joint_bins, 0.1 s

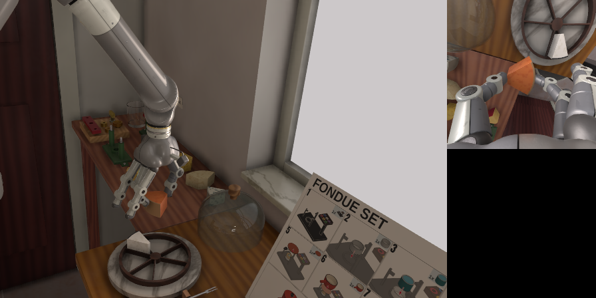R joints 12 28 -15 116 -1 44 135, 485 -205 1016, -2 0 -100, -100 2 2, 52, tips 0 -40 176, 30 103 173, 0 36 178, -30 103 173. Torso joints 875. Camera -80 -904 1591, 69 58 -43, 68 -73 8

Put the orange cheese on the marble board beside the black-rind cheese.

133 125 122 135 133 126 131 62 128 128 128 128 127 128 128 128 128 128 127 128 128
